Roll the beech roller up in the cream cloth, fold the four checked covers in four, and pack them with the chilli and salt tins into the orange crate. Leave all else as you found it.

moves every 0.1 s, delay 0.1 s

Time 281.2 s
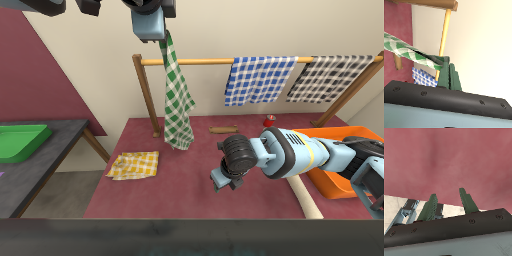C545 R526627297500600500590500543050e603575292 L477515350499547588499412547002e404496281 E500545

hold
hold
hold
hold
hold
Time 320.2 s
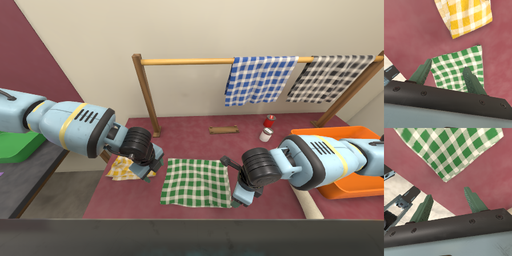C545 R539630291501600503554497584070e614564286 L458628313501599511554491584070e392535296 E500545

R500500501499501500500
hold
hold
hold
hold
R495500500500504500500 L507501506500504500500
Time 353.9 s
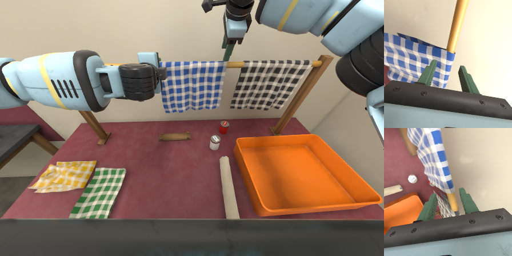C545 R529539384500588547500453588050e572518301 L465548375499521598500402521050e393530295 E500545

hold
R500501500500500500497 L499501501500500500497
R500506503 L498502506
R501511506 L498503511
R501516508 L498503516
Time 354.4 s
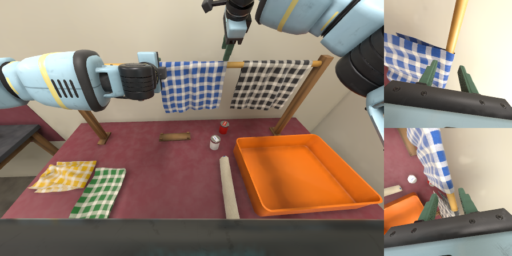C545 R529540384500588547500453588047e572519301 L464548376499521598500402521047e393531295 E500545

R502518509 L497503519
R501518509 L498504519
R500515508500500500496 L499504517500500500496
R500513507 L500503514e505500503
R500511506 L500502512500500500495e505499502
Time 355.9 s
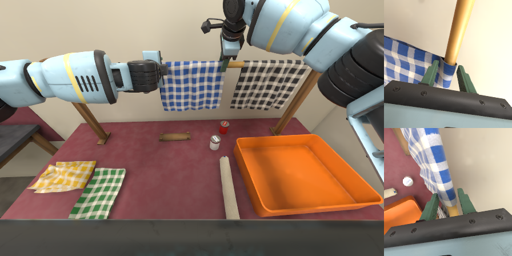C545 R530552390500588547500453588042e571525304 L463550389499521598500402521042e397533298 E500545

R500500500500500500497
L500500500500500500497
R500500500500500500497
L500500500500500500497
R500500500500500500497
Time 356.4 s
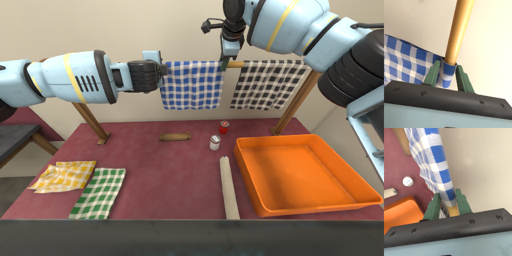C545 R530552390500588547500453588034e571525304 L463550389499521598500402521036e397533298 E500545

L500500500500500500497
R500500500500500500497
L500500501500500500497
R500500499500500500497
hold
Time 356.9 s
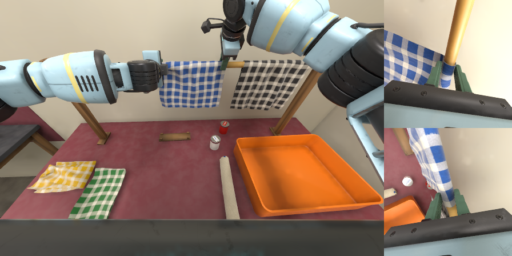C545 R530552391500588547500453588028e571525304 L463550389499521598500402521029e397533298 E500545

L500500500
L500500499
R500498498 L500500498500500500497
R500496497 L500499496
R500495496 L500499495
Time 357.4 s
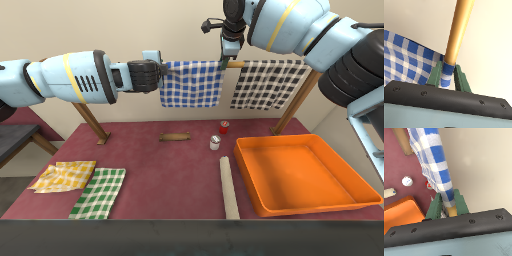C545 R530552390500588547500453588027e571525303 L463550389499521598500402521027e397532297 E500545

R500494496500500500500 L500499495500500500497
R500494496 L500499494
R500494496 L500498494
R500495496 L500498494
R500497498500500500497 L499499496500500500497
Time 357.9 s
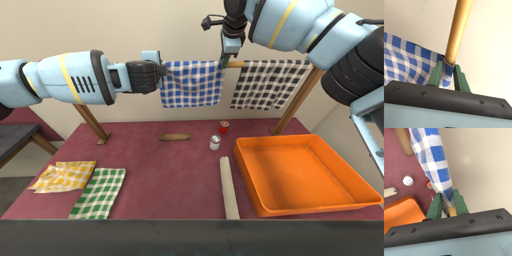C545 R529549389500588547500453588025e572524303 L463550387500521598500402521025e396532297 E500545

R500498500 L500500498
R500498499500500500497 L500500498500500500497
R500497498 L501499497
R501497498500500500497 L500499497500500500497
R500498499 L500499498
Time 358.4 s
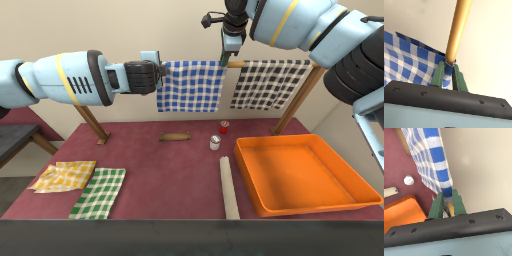C545 R529548388500588547500453588020e572523303 L463549385500521598500402521019e395532297 E500545

R500500500500500500497 L500500499500500500497
hold
R500500500500500500497 L500500500500500500497
hold
R500500500500500500497 L500500500500500500497
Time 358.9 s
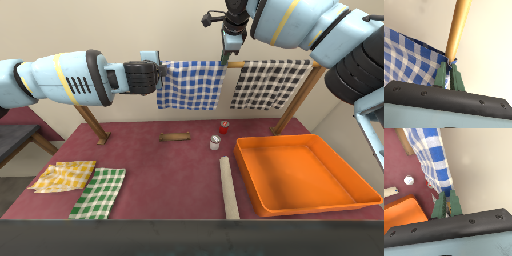C545 R530547388500588547500453588011e572523303 L463549384500521598500402521011e395532297 E500545

hold
R500500500500500500497
hold
hold
hold
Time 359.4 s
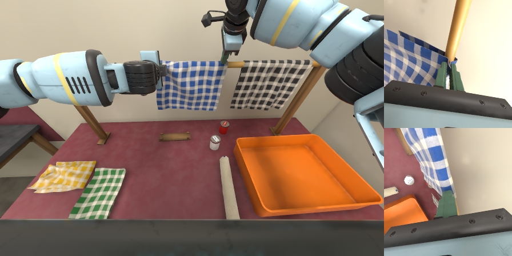C545 R529547388500588547500453588000e572523303 L463549384500521598500402521008e395532297 E500545

hold
hold
hold
hold
hold
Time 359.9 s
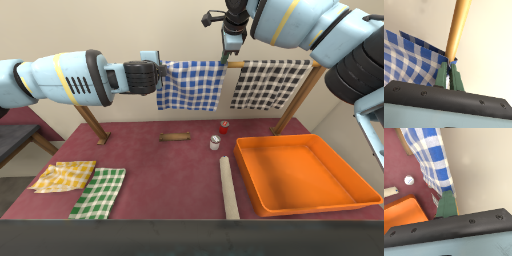C545 R529547388500588547500453588000e572523303 L463549384500521598500402521008e395532297 E500545

hold
hold
hold
hold
hold
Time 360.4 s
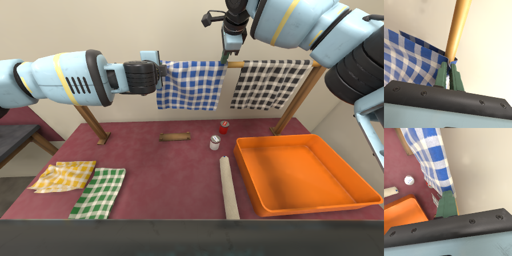C545 R529547388500588547500453588000e572523303 L463549384500521598500402521008e395532297 E500545

hold
hold
R500500501500500500540 L500500500500500500497
R500499500500500500540
R500499500499500500540
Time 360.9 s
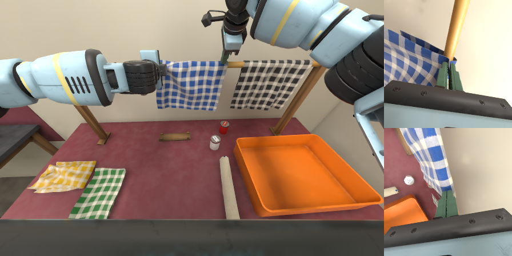C545 R529547388500588548500452588008e572523303 L463548384500520598500402520005e395532297 E500545

R500500500499500500527 L499503500
L499503500499500500497
L500502500
R500502502 L500505500
R500505504 L500504500
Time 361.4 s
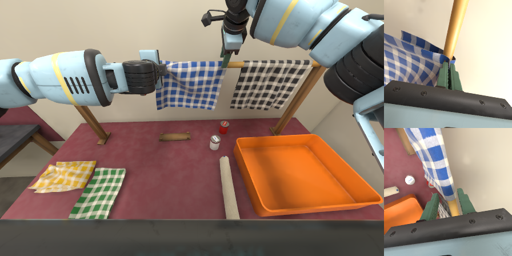C545 R529547388500588547500453588042e572523303 L463548384500519598499402519003e395532297 E500545

R500507505 L499504500
R500507505 L499503500499500500505
R500506504
R500506503
R500504503
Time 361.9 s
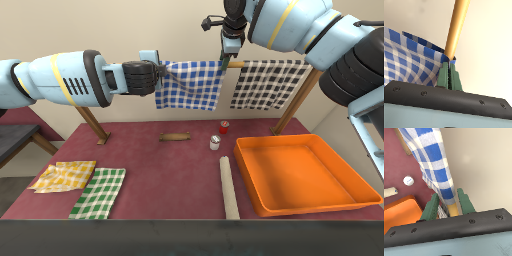C545 R530550390500588547500453588042e571525303 L463548383500520598499402520004e394532296 E500545

R500503502
hold
hold
hold
hold
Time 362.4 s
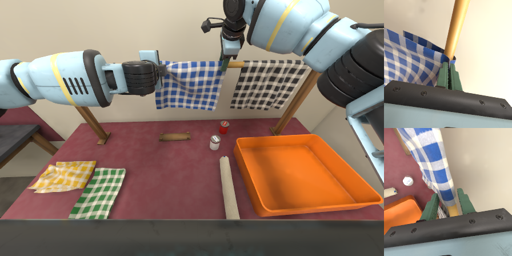C545 R530551390500588547500453588042e571526304 L463548383500520598499402520004e394532296 E500545

hold
R500501501
hold
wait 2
R500500501507500500500
R500500500513500500500
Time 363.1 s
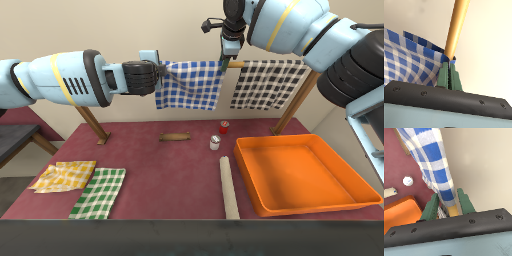C545 R530552390500588547500453588042e571526304 L463548383500520598499402520004e394532296 E500545

R501501500515500501500
R500500500515500501500
R499501500515499500500
R499501500515499500500e520502494
R500501501515500501500
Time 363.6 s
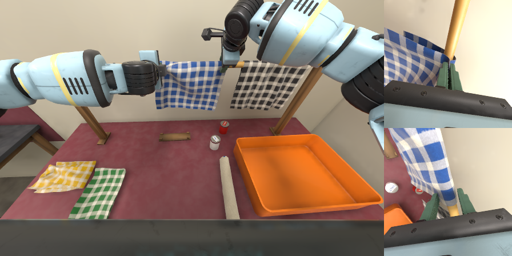C545 R530552391500571571499429571042e586528301 L463548383500520598499402520004e394532296 E500545

R500500501515500501500
R500501500514500500500 L500503501
R499500500514500500500
R499500500515499500500
R500501501515499500500
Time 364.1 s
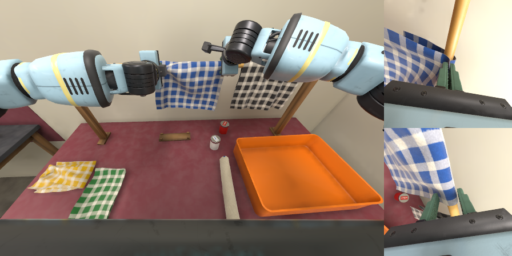C545 R530551391500551586500414551042e592531299 L463548383500520598499402520004e394532296 E500545

R500501501515500500500
R500500501514500501500
R499500500509500501500e503504499
hold
hold
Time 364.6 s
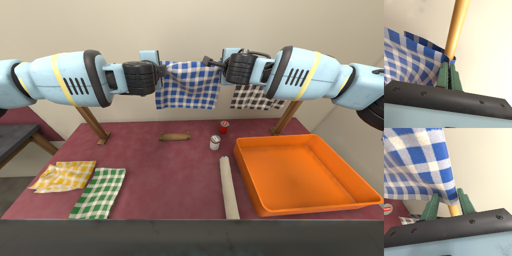C545 R530552391500528596500404528042e596536299 L463548383500520598499402520004e394532296 E500545

R500501501
hold
hold
hold
hold
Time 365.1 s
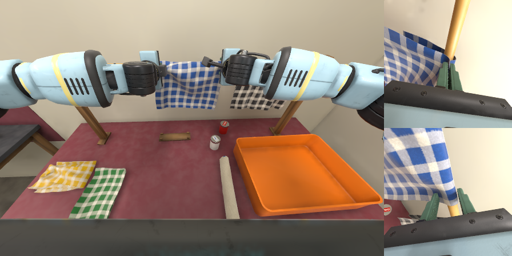C545 R530551391500527596500404527042e596536299 L463548383500520598499402520004e394532297 E500545

R500500500500500500495
hold
R500500501500500500495
hold
R500502501500500500495
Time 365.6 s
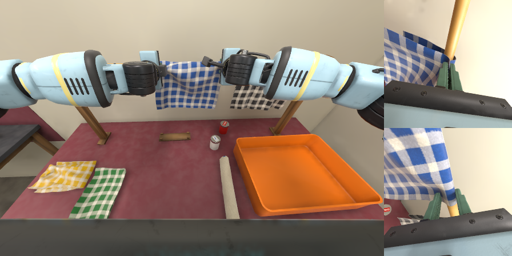C545 R530551391500527596500404527032e596536299 L463548383500520598499402520004e394532297 E500545

hold
R500503500499500500495
hold
hold
hold
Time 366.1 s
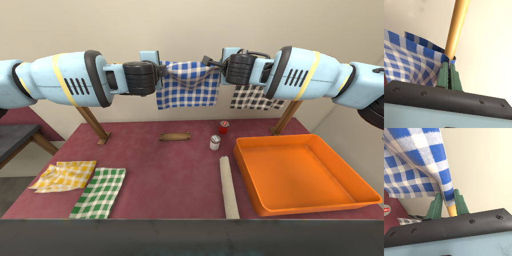C545 R530550391500527596500404527026e596536299 L463549383500520598499402520004e394532297 E500545

R500503498499500500495
R500503497
R500503496
R500502496
R500503497499500500495
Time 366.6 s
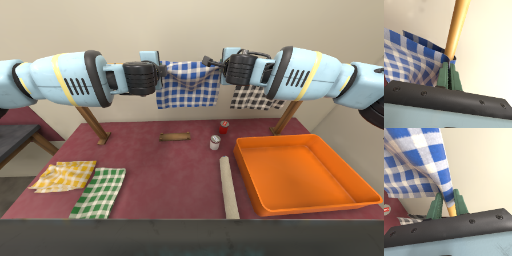C545 R530550390500526596500404526024e596536299 L463549383500520598499402520004e394532297 E500545

R501503499
R501503499499500500495
R501502499
R501502500499500500496
R500501500
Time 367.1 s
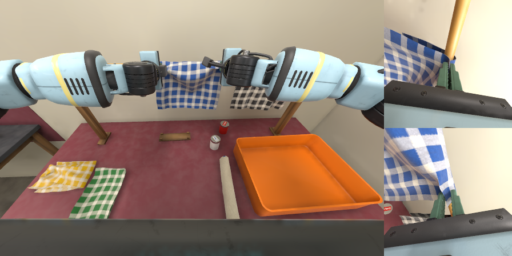C545 R530550388500527596500404527015e597536298 L463549383500520598499402520004e394532297 E500545

R500501500499500500497
R500500500
R500500500500500500497
R500500500
hold
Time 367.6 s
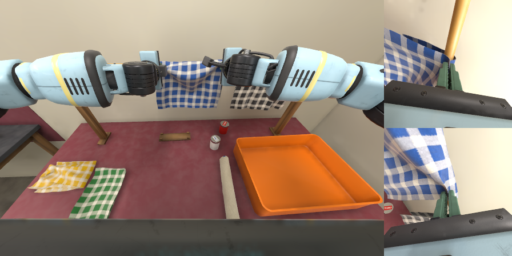C545 R530550387500527596500404527005e597535298 L463548383500520598499402520003e394532297 E500545

R500503501
R500502500
R500502499
R500502499
hold
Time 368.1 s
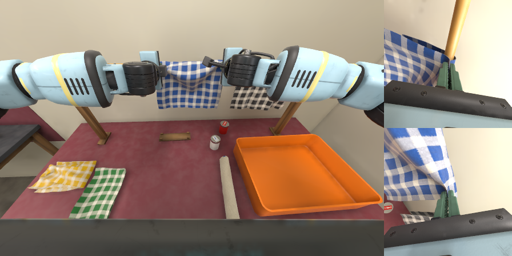C545 R530550387500527596500404527004e598535298 L463549383500520598499402520004e394532297 E500545

R500501500
R500501500
R500500499
R500500500499500500497
R500500500
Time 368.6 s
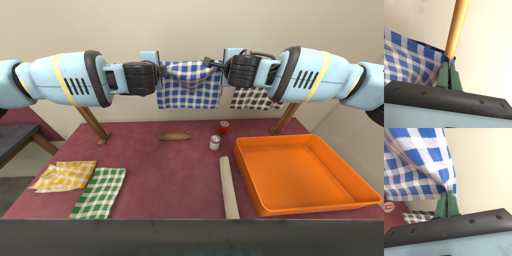C545 R530550385500527596500404527003e598535298 L463549383500520598499402520004e394532297 E500545

R500500499
R500500500500500500505
hold
hold
hold
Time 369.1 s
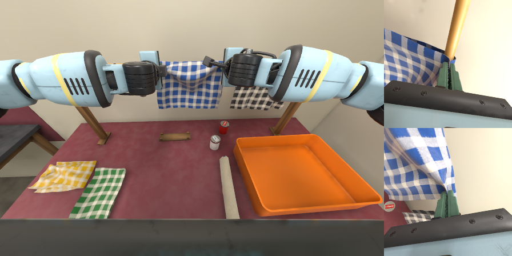C545 R530549385499528596500404528003e598535297 L463549383500520598499402520004e394532297 E500545

hold
hold
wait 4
R500500496499500500500 L499500496498500501500
R500499490498500499500 L499499491496500501500
R500497483497500499500 L499498484494500500500
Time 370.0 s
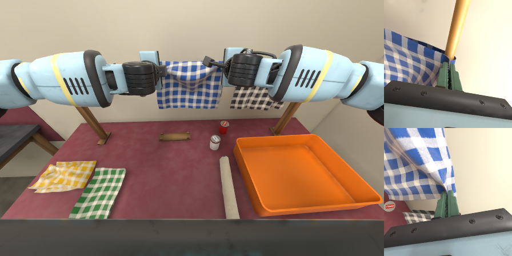C545 R530550384499528596500404528003e599535297 L463549382500521598500402521003e394532296 E500545

R500497478495501500500 L499497479494500500500
R500499475495501500500 L499498476494500500500
R499501474494500500500 L499500475493500500500
R499503473492500500500e505490495 L498503473490500500500
R499503470490500500500 L498504470488500500500e494488492
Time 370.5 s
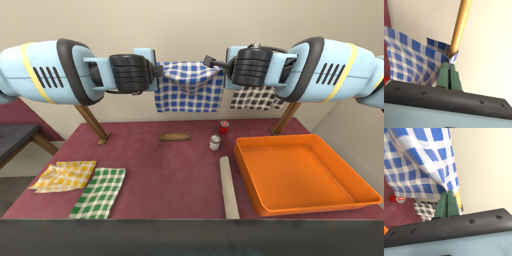C545 R529549373500536593500407536003e602532295 L463548371500532595500405532003e391528293 E500545

R498507464488500500500 L497506465487500500500
R497508460487500500500 L496506461487500500500
R497511458487501500500 L495511459486500501500
R497512459487501499500 L494513460486499501500
R496513463487500499500 L495513463486499500500
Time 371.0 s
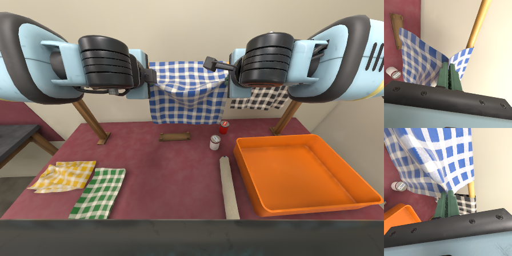C545 R528552353500555584500416555003e603527292 L461551352500553585500415553003e386523288 E500545

R496515467487500500500e498495499 L495514468485500500500e494495493
R496515475487500500500 L495515476485500500500
R496515483487500500500 L496515484487500500500
R496516492490500500500 L496516492491500500500
R497516498495500500500 L496515498494500500500
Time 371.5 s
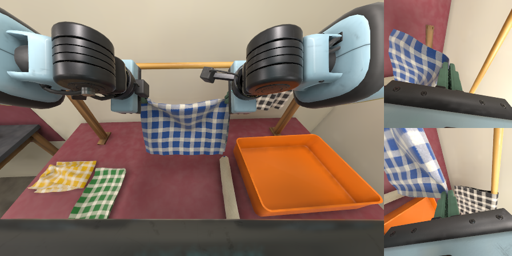C545 R526560337500573569500431573003e602526293 L459559336500573569500431573003e383522285 E500545

R497517501497500500500 L496517501496500500500
R497519502497500500500 L496519502497500500500
R496521503496500500500 L497522503497500500500
R496524504496500500500 L497523505497500500500
R496525507497500500500 L496525508497500500500
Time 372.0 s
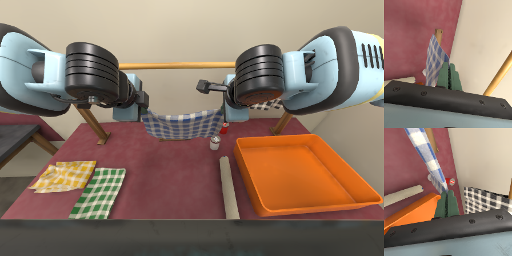C545 R524571337500579562500438579003e600532296 L456570337500578562500438578003e381529286 E500545

R497526511497500500500 L496527510497500500500
R497528514497500500500 L497529513497500500500e501511504
R497529517497500500500 L497529517497500500500
R496531521497500501500e493514506 L497531522497500500500
R496532524497500501500 L497532524496500500500
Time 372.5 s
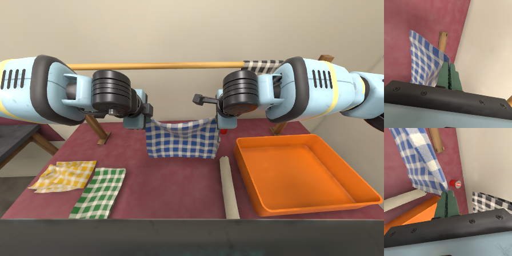C545 R522584344500582558500442582003e598538298 L455584343500581558500442581003e382534288 E500545

R497526522498500500500 L498525522
R498517517499500500500 L499517517499500500500
R499508508 L499509508
R500502502
hold
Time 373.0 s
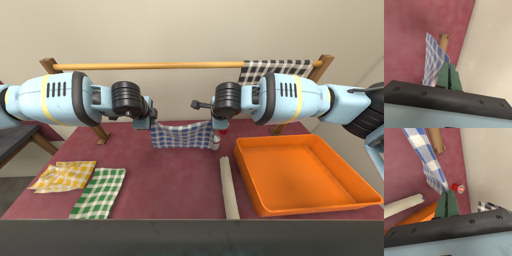C545 R521596353500584555500445584003e594544300 L453595353500584555500445584003e384540291 E500545

L500500500
hold
hold
hold
hold
